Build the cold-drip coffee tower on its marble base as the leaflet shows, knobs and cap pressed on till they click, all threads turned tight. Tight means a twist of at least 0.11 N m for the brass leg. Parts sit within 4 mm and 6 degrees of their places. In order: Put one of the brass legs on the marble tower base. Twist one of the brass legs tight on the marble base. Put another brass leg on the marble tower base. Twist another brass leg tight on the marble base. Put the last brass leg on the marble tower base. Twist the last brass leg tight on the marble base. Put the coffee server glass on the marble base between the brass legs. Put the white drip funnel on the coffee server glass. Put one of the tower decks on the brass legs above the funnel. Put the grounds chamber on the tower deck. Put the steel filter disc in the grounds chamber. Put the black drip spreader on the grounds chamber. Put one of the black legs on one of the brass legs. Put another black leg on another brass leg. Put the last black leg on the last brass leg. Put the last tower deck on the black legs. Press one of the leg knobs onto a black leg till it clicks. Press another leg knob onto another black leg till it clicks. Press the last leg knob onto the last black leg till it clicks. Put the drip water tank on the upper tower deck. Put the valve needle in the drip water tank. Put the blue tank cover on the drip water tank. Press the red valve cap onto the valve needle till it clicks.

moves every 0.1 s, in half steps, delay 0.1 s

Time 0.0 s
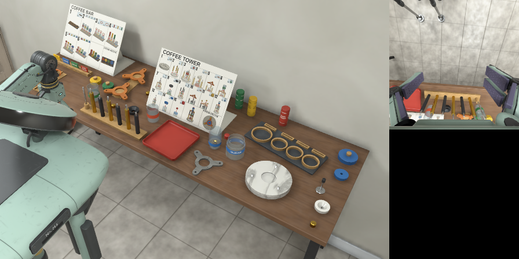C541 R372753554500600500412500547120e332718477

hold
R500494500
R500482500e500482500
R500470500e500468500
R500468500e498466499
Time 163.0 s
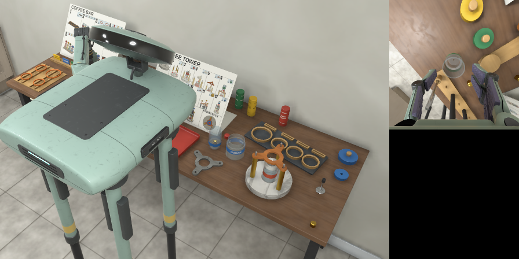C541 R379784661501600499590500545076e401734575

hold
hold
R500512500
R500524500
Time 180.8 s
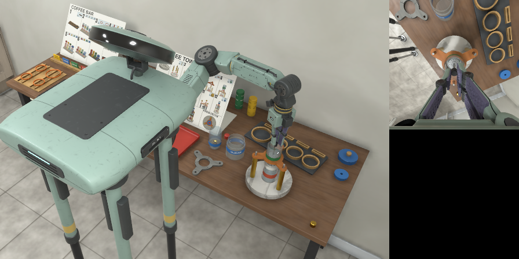C541 R584757525500600500589500545012e520709588

R500508500
R500504500
hold
hold
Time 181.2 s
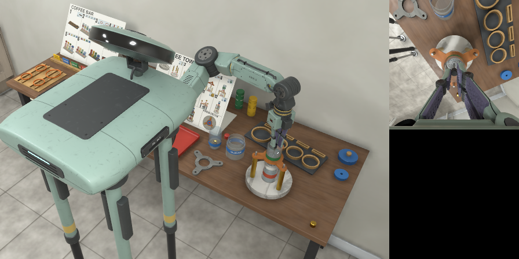C541 R584758525500600500589500545012e520710588

hold
R500500500500500500510
R500500500500500500508
hold
hold
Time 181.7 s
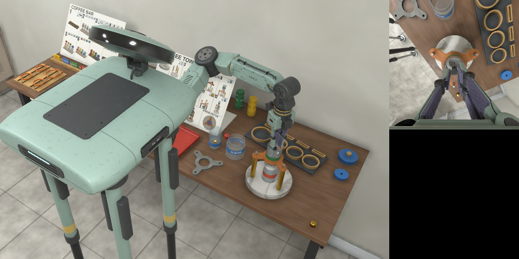C541 R584758525500600500589500545020e520710588

R500492500
R500480500
R492466504
R483452513e478476501
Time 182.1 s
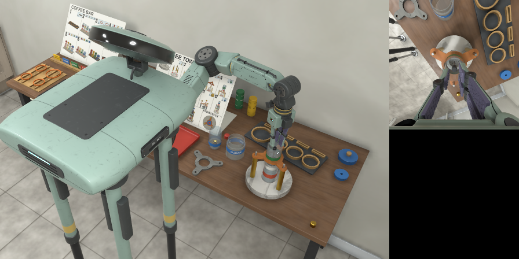C541 R583755525500600500589500545020e520709588

R463454528500500500540e459478514
R441464544500500500540e437490531
R425484555500500500540e422504543
R416500562500500500540e412516549
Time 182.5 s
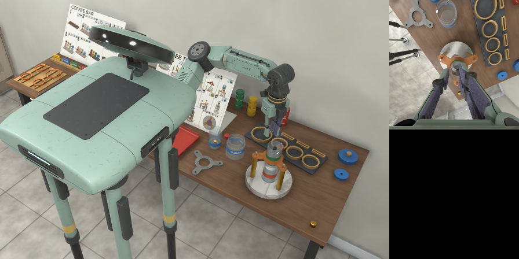C541 R576747530501600500589499545024e511706591

R411510565499500502540e406526549
R411518565499500502536e403532543
R413522564e401538538
R413526564e399542531
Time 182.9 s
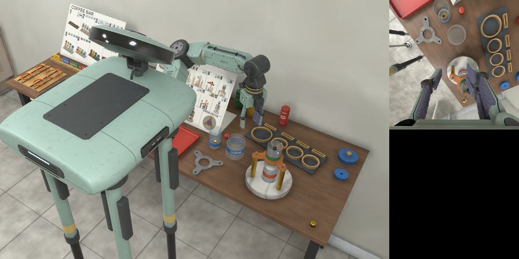C541 R557748544501600500589499545058e491711601

R411526563e384530520
R414526562e372512504
R413526564e361500487
R414526562e367512481
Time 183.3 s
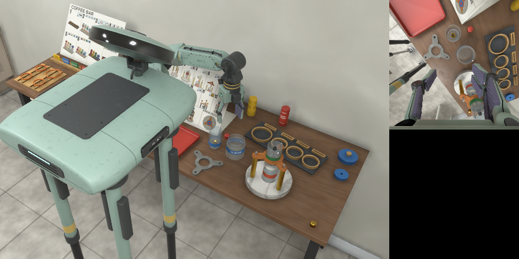C541 R539754558501600500589499545076e465717606

R411526563e367514468
R416526562e370506454
R413526564e376504442
R413526564e383504433
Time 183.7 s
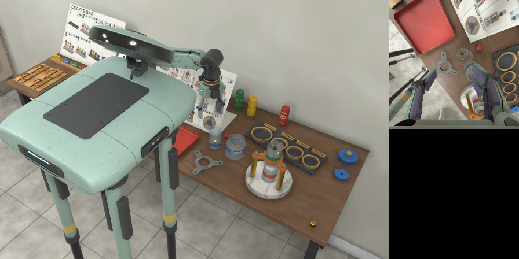C541 R518760573501600499589499545076e429720596

R414526562e396516433
R414524562e407510426
R413526564e415514425
R413526564e429504423
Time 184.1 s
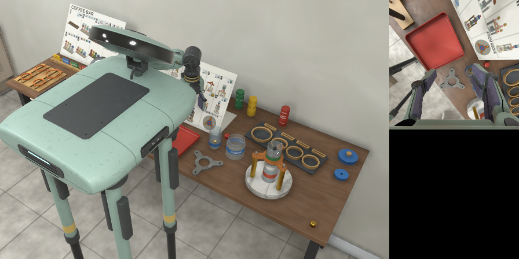C541 R499766587501600499589500545076e408723580

R413526564e441514432
R413524564e451528444
R413526564e458520444
R413526564e465500442
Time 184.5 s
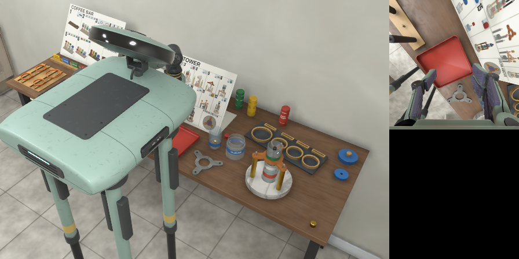C541 R481771600501600499590500545076e396728566

R413524564e474504453
R415524564e479520468
R415528564e483526475
R415530564e485528480
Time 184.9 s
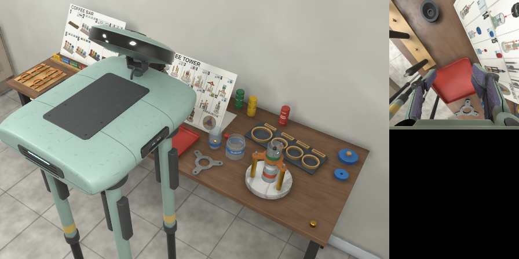C541 R462777614501600499590500545076e391731558

R415534564e491526489
R420538562e494526494
R423546559e496528499
R428556556e497530501
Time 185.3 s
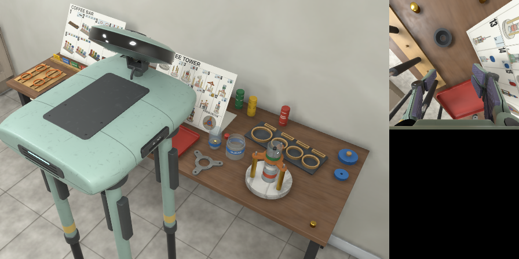C541 R446783625501600499589500545076e390735556

R442560546
R462560532
R481550519
R495534509
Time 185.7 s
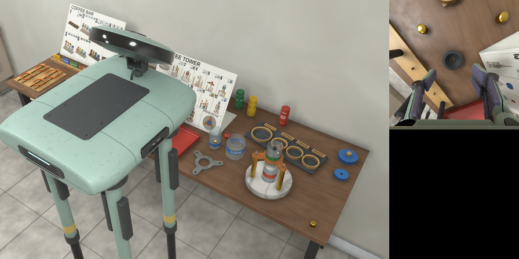C541 R433796635501600499589500545076e389742556

R499522504
R501512503
R501506503
R502502501
